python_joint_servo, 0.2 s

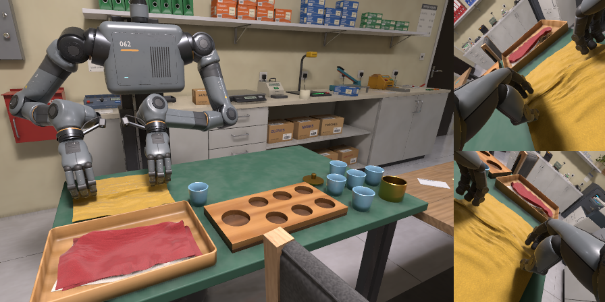R joints -21 44 -22 136 9 -63 40, 411 -228 35, 0 6 -100, 100 5 1, 33, tips 17 23 123, 26 72 124, 6 72 124, -15 72 121. L joints 17 19 -66 115 -11 -88 70, 414 -51 34, 0 -4 -100, -100 6 0, 36, tips 17 -20 123, 26 -74 124, 6 -73 124, -15 -71 121. Torso joints 670. Base. Camera 1167 -159 381, -86 39 -34, 42 91 1
right.servo_j([-0.367, 0.763, -0.388, 2.371, 0.156, -1.093, 0.694])
right.gripper.move(0.033)
right.move_thumb(0.017, 0.023, 0.123)
right.move_index(0.026, 0.072, 0.124)
right.move_middle(0.006, 0.072, 0.124)
right.move_ring(-0.015, 0.072, 0.121)
left.servo_j([0.293, 0.334, -1.156, 2.012, -0.194, -1.536, 1.228])
left.gripper.move(0.036)
left.move_thumb(0.017, -0.020, 0.123)
left.move_index(0.026, -0.074, 0.124)
left.move_middle(0.006, -0.073, 0.124)
left.move_ring(-0.015, -0.071, 0.121)
torso.move(0.670)
base.move(0.000, 0.000, 0.000)

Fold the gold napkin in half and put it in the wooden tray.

right.servo_j([-0.372, 0.764, -0.389, 2.371, 0.154, -1.090, 0.694])
right.gripper.move(0.031)
right.move_thumb(0.017, 0.027, 0.123)
right.move_index(0.026, 0.071, 0.124)
right.move_middle(0.006, 0.071, 0.124)
right.move_ring(-0.015, 0.071, 0.121)
left.servo_j([0.292, 0.334, -1.157, 2.012, -0.194, -1.536, 1.228])
left.gripper.move(0.034)
left.move_thumb(0.017, -0.022, 0.123)
left.move_index(0.026, -0.073, 0.124)
left.move_middle(0.006, -0.073, 0.125)
left.move_ring(-0.015, -0.070, 0.121)
